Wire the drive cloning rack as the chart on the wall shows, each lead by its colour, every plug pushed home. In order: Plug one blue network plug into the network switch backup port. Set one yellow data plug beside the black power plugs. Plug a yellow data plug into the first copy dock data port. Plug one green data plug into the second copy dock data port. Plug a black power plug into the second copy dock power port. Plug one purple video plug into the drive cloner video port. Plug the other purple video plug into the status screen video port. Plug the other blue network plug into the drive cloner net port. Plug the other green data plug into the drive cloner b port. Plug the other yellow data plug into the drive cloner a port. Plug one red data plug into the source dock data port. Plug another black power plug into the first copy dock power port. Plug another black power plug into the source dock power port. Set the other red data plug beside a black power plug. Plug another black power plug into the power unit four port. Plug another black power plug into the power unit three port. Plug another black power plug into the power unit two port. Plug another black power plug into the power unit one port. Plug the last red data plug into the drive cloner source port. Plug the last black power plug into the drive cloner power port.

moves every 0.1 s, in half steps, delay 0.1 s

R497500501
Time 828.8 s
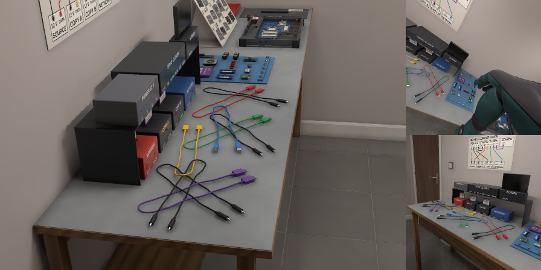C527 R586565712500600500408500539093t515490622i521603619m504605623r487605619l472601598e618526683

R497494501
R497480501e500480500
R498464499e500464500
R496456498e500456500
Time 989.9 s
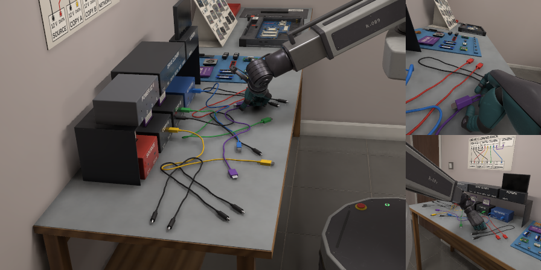C527 R525692678460589520553505585015t517524604i517570605m506537587r491531578l482532570e556637647

Ri497512504
Ri497513504
R500496504
R500486504
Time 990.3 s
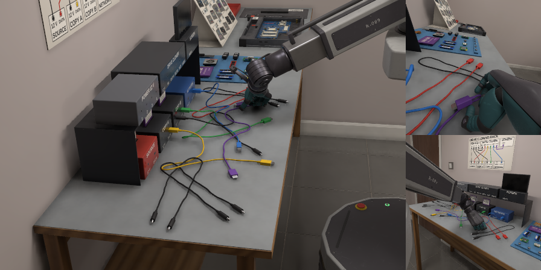C527 R525692678460590520553504585015t517524604i517571605m506537587r491531578l482532570e556637647

R499480502499494502500
R495478497499488502500i500497499
R494482494500484500500i501491497
R494486494502484501500i502490497
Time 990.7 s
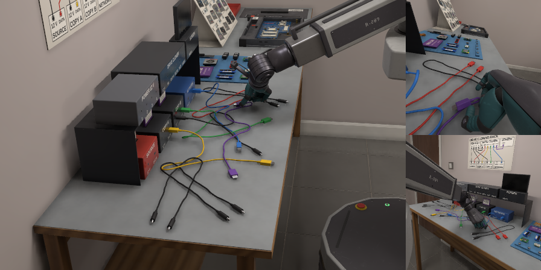C527 R525687678459589518548505587020t517523604i515581608m506537587r491531578l482532570e557634647

R495488497501484503500i501493498
R495488497499486502500
R495490497499486502500
R495492497502490501500
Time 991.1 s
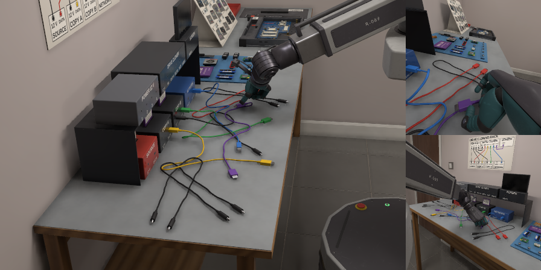C527 R524685676457589514540505592016t517523604i517573606m506537587r491531578l482532570e560631647

R498496499502494501500
hold
hold
hold
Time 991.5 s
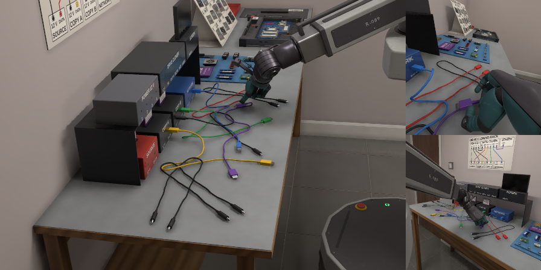C527 R523684676455589512535504594016t517523604i517572606m506537587r491531578l482532570e562631646

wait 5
B498498500
B494489500
B488478500
B486474500
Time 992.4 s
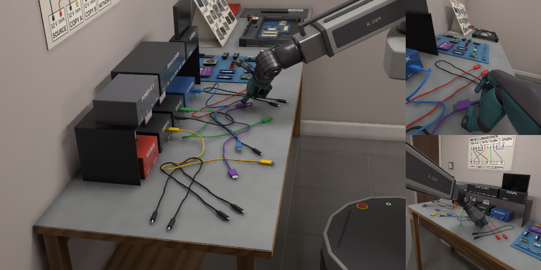C527 R525684676456589513535504594016t517523604i517572606m506537587r491531578l482532570e564631648

B488479500
hold
hold
hold
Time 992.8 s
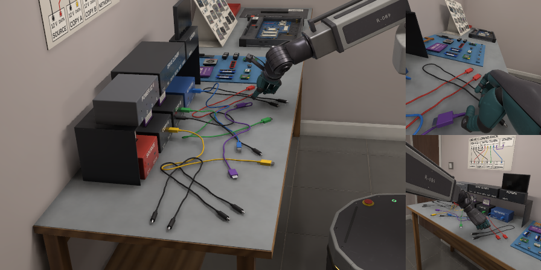C527 R533684683455589512535505594016t517523604i517572606m506537587r491531578l482532570e571631653

hold
hold
hold
hold
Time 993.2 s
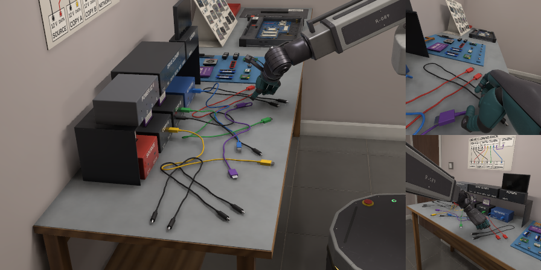C527 R533684682455589512535505594016t517523604i517572606m506537587r491531578l482532570e571631653

hold
R497498501498496499500
R495496497496490500500
R491494495493484501500
R488492493491478500500
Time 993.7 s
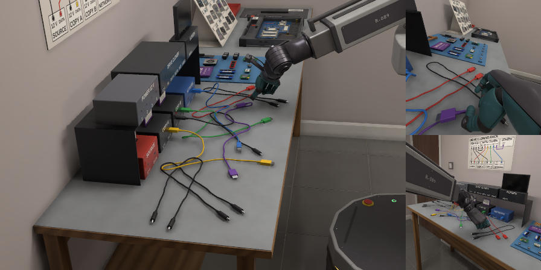C527 R532684681455589508530506595016t517523604i517572606m506537587r491531578l482532570e572630654

R483490489489472499500
R481488485488468498500
R481486485486466497500
R480486487485464494500
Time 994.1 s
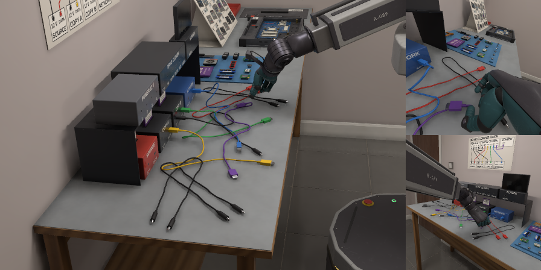C527 R528681678456590492510514599016t517523604i517572606m506537587r491531578l482532570e574626657

R480486487485464494500
R481488485487464495500
R482492488488468496500
R484500491489474494500
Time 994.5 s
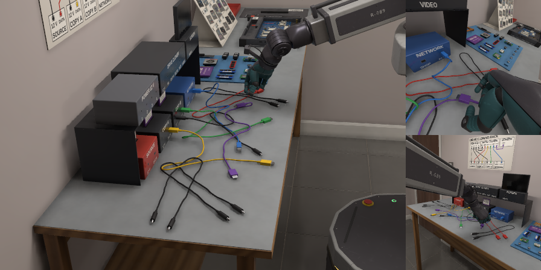C527 R525679674465590473486523596016t517523604i517572606m506537587r491531578l482532570e574622662

R491516495493484496500
R496528500496492498500
R497522501
hold
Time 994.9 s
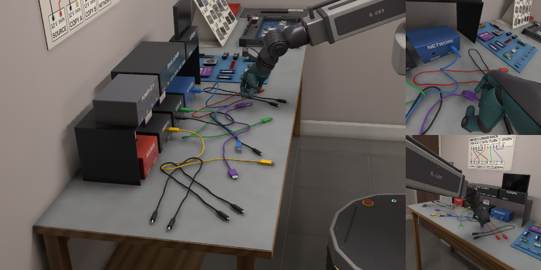C527 R523682672470589467477527593016t517523604i517572606m506537587r491531578l482532570e572623665

hold
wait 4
R495506509
R491516516
R491526518
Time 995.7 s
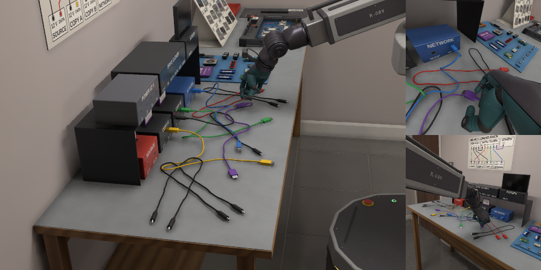C527 R523683672470589467477527593016t517523604i517572606m506537587r491531578l482532570e571624665

R492530514499502497500
R495528509
R498524504500500500500
R499514502
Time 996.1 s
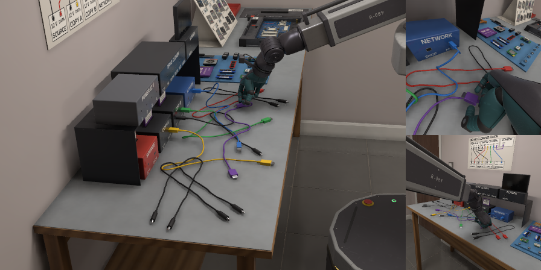C527 R521689675471590466478528593016t517523604i517572606m506537587r491531578l482532570e569629667

hold
hold
Rt500502500i500497501
Rt501504500i501496501
hold
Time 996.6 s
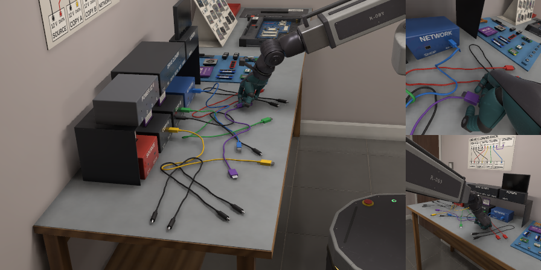C527 R521690675471590467477527593015t517524604i517571605m506537587r491531578l482532570e569630667

Rt501504500i501495500
Rt500503500i500495500
Ri500495499
Rt500503500i500495499
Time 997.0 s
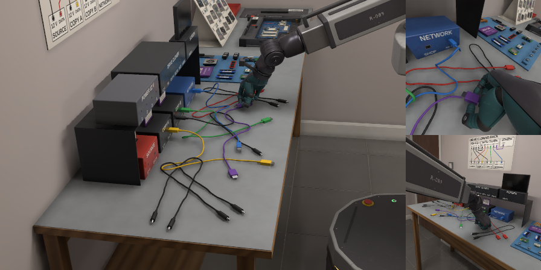C527 R521691675471590467477527593007t518528604i518565605m506537587r491531578l482532570e569630667

Rt500500499i500499500
Rt500506497i501493496m500499498r500500498l500500499
Rt501513493i503486491m500498496r500499496l501499497
Rt502519491i504481487m500498496l502499496
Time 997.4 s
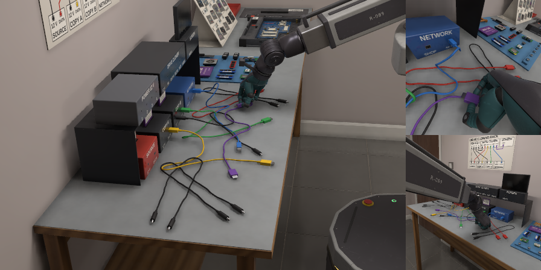C527 R521691675471590466477528593005t517529604i518562605m506537587r491531578l482532570e569630667

Ri504483489m500498496r500499496l502500496
Rt503520489i504482489m500498496r500499496l502500496
Rt502521488m500498496r500499496l501499496
Rm500499496r500499496l501499496
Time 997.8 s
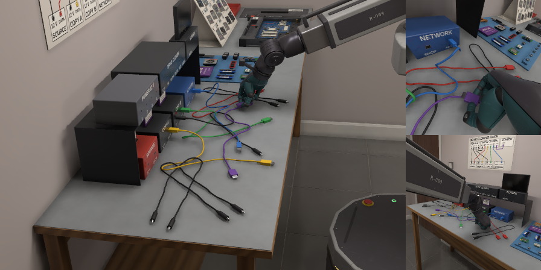C527 R521691675471590466477528593002t517530605i519560603m506534582r491530575l483531566e569630667

R501502503m500499496r500499496l501499496
Rt502520487m500499496r500499496
R499502502m500499496r500499496l500500498
Rm500499496r500499496l500501498
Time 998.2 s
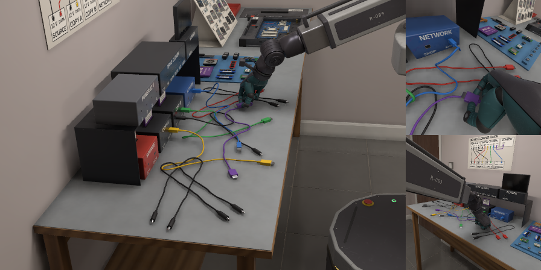C527 R521691675471590466477528593000t518531605i519561604m507533577r492529571l484530560e569630667

hold
Rm500500497r500500496l500501499
R498494504
R498480504
R492464502502504501500t502520486m500501498r500501497
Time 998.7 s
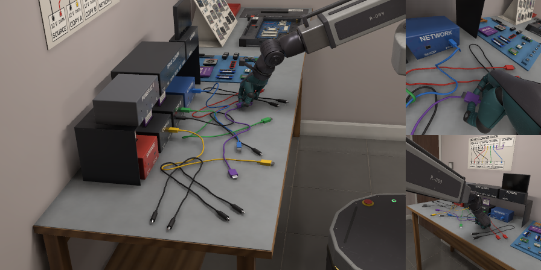C527 R521690675471590466477528593000t518532605i518561604m507532572r492528566l483531557e569630667

R482448499504508502500
R467434498504512505500
R454422498508516506500
R446412496510520507500
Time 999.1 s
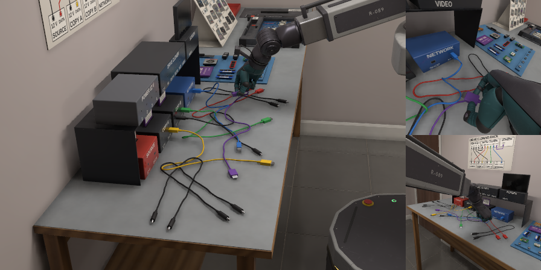C527 R516678675466590471483524595000t518532605i518561604m507533570r492529565l483531557e566622665

R441406496510522507500
R441404496510524507500
R441404496512524507500
R440404497512522507500
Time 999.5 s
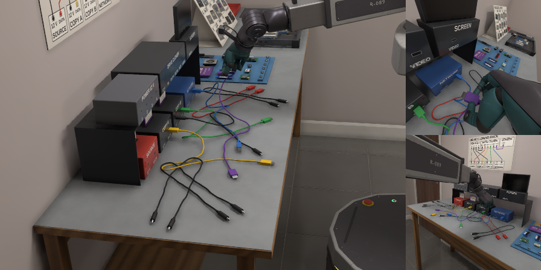C527 R505661674459590482496518598000t518532605i518561604m507533570r492529565l483531557e555608658

R438404496512522507500
R437410495512524507500
R434422496513524505500
R441460500510520503500
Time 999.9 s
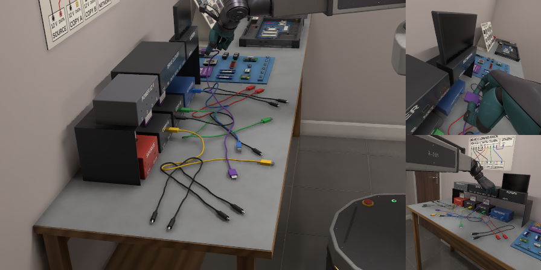C527 R491639673453588499514508599000t518532605i518561604m507533570r492529565l483531557e541594650

R457516504505510503500
R475550505
R486550506
R493530505
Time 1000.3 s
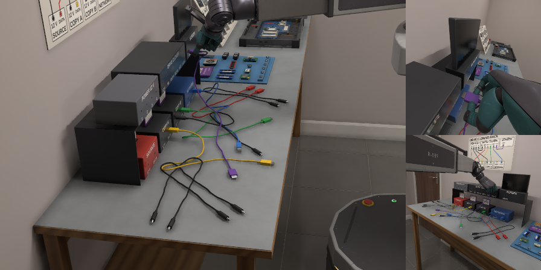C527 R483642673452588506521505598000t518532605i518561604m507533570r492529565l483531557e529596647

R498514504500500500500t502520485i504482489l501500500
hold
hold
hold
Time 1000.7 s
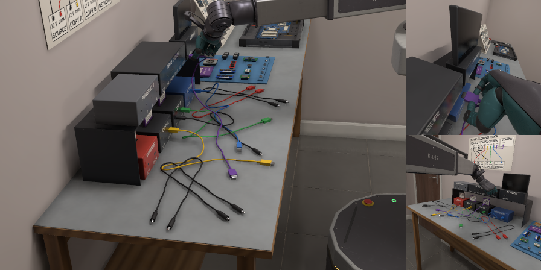C527 R482645673452588506521505598000t518532605i518561605m507533570r492529564l483531556e528599647

hold
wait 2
R496498503497500501500
R491498504494500503500
R489498503494500503500
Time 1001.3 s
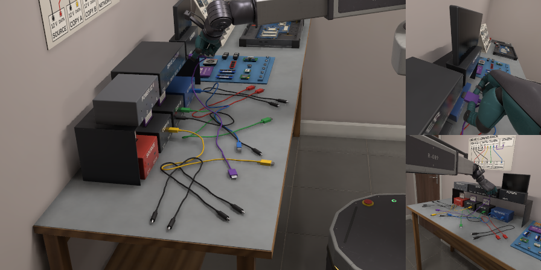C527 R482644673452588505521506598000t518532605i518561605m507533570r492529564l483531556e528599647

R491498504494500503500
R491498504
R491500504
R489500503
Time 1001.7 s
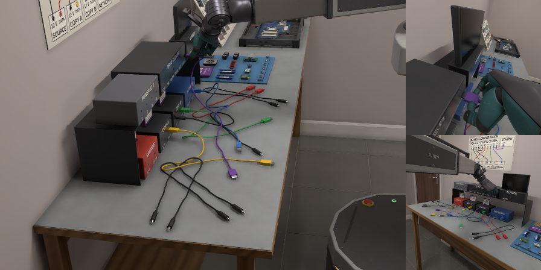C527 R480644674450587502521510597000t518532605i518561605m507533570r492529564l483531556e527598649

R491500504
R494500503
hold
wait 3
R491500504499500502500
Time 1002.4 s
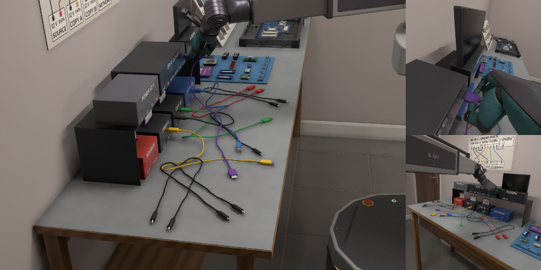C527 R479644674450587502521510597000t517532605i518562605m507533570r492529564l483531556e526598649

R486500504
R486502504
R485502503501500503500
R482502504
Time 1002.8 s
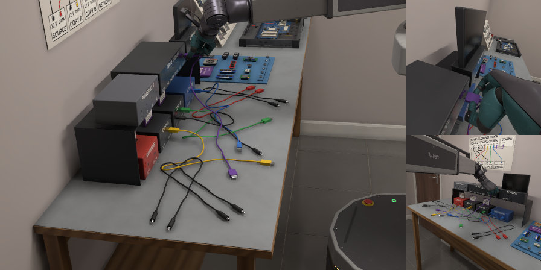C527 R478644674449586502521510597000t516533605i518562605m507533570r492529564l483531556e525598649

R484502505501500503500
R484502505
R481502506
R481502506t505518488i505479485l500500501
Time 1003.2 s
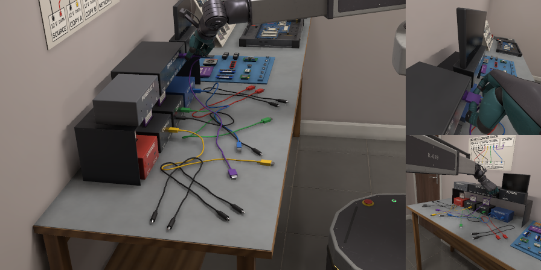C527 R476644674447585503521510597000t515533604i518563605m507533570r492529564l483531556e524599649

R486502504500498500500
R495502502
R502502501
R502502501
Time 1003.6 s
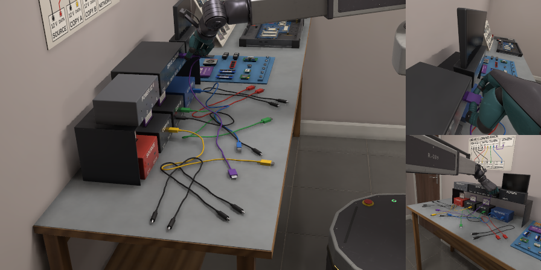C527 R476644674447585503521510597000t515533604i518562605m507533570r492529564l483531556e524599649

hold
R499500502500500500500
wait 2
Rt502514492i503484490
Rt501505497i501494497r500500499
Rt500499500i499500500r500500501
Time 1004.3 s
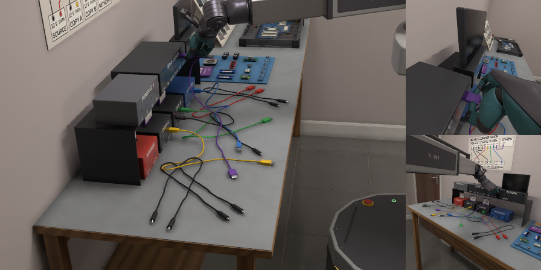C527 R477644674447585503520510597000t516533605i519562605m507533570r492529564l483531556e525599649

Ri499501500r499500500
Rt500499500i499500500r500500499
Rt500499500i500500499r500500499
Rt500496500i499502500
Rt500493500i499505500m500500504r500500503l500500503
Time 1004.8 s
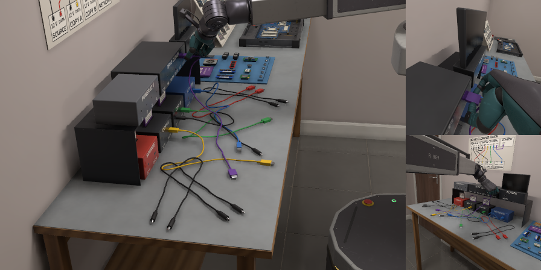C527 R476644674447585503520510597003t516531605i518565605m507533570r492529565l483531557e525599649

Rt501494499i499506500m500501506r500501507l500500505
Rt501498499i499504500m500501511r500501505l500501510
R501498503i500501500m500502511l500500506
R509490500t501501500i500499500m500503510r499502507l499501505
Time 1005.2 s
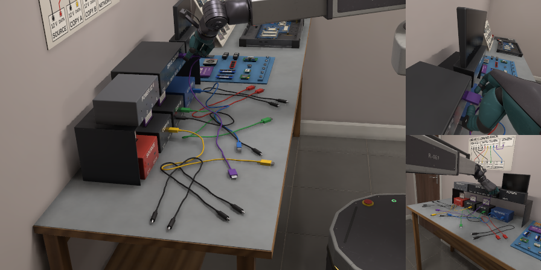C527 R476644674447585502520510597012t516525604i517570605m507533574r492529569l483531560e525599649

R521480495m500501503l499501504
R537474490m499501503r499500504
R551474486500498500500m499501502r500501502l500501504
R569484481500494500500
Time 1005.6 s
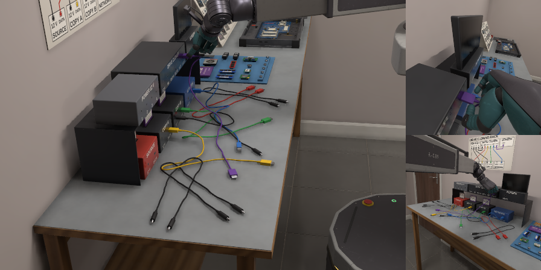C527 R479642673447585502520510597012t517526604i517570605m507535584r491531576l482532567e529596648

R579498472500488500500
R565512455500478500500
R541522440501468498500l501500501
R522528434501464498500
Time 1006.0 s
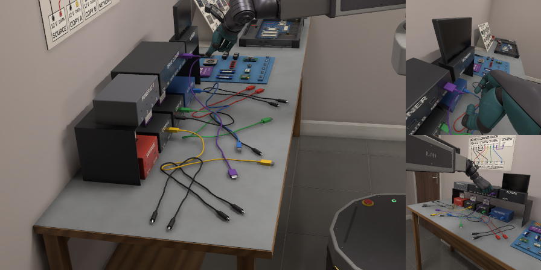C527 R494639667446584499514510599012t517526604i517570605m506536586r492532578l481532570e546596644

R512528436501462498500
R507526436501462498500
R507526436500462500500
R507526436500460500500
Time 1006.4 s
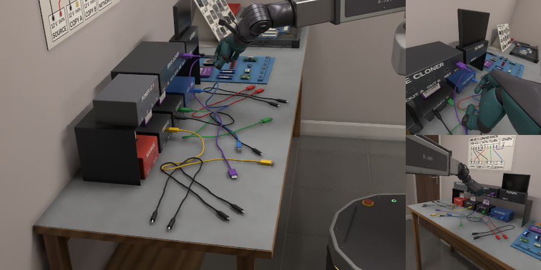C527 R499646651450585485484508598012t517526604i517570605m506536586r492532578l482532570e556600638

R509526437500460500500
R506528438500462500500
R507528436500462500500
R507526436500462500500
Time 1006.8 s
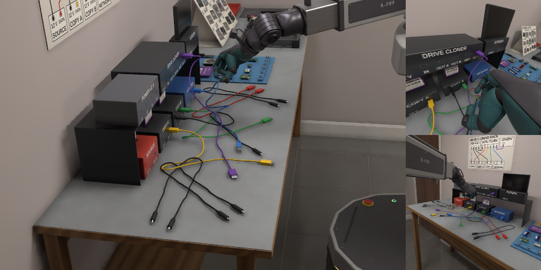C527 R501651636456585473458507590012t517526604i517570605m506536586r492532578l482532570e561605634

R507526436500460500500
R507526436501460498500
R506526438501462498500
R505528437500462500500
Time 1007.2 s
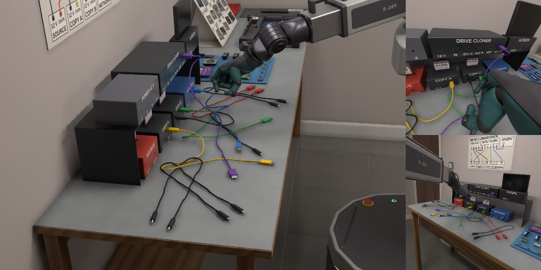C527 R503657622466586463434506575012t517526604i517570605m506536586r492532578l482532570e564610631

R506528435500460500500
R506526435500460500500
R505526437500462500500
R505526437500462500500
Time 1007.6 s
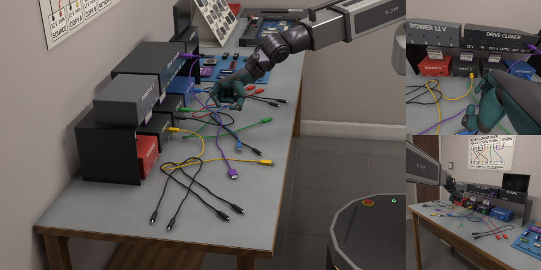C527 R505663609476587457418505557012t517526604i517570605m506536586r492532578l482532570e564615627

R506526435500462500500
R506526435498462499500
R506528435498460499500
R506526435499460502500
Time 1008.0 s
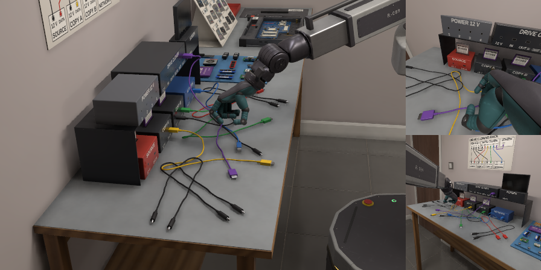C527 R507669593490587452404505529012t517526604i517570605m506536586r492532578l482532570e562620622

R506526435499460502500
R506526435500462500500
R505526439500464500500
R504528446500468500500
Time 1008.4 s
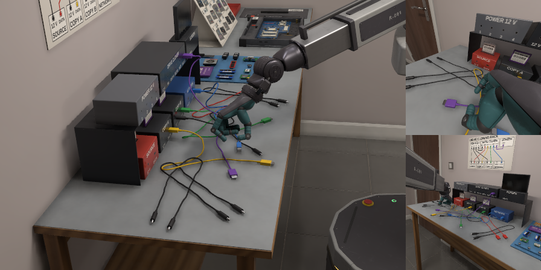C527 R509675578503588452400504501012t517526604i517570605m506536586r492532578l482532570e557625616

R501530455498472499500
R501534473498482499500
R500534491
R500522500
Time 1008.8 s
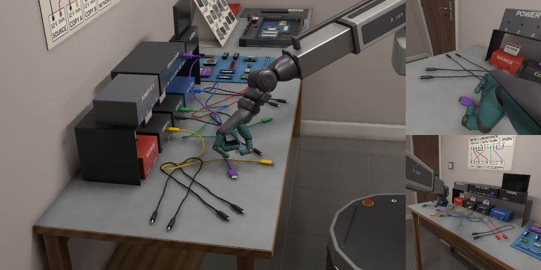C527 R511682569512588453402504482012t517526604i517570605m506536586r492532578l482532570e553631611

hold
hold
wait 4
R493506496t500498500i500502500
R487516491
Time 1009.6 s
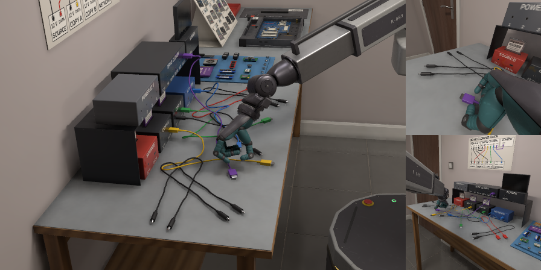C527 R511685568512588453402504482012t517526604i517570605m506536586r492532578l482532570e552633611

R487526491500502500500
R489530494
R495528497
R497522501498500499500
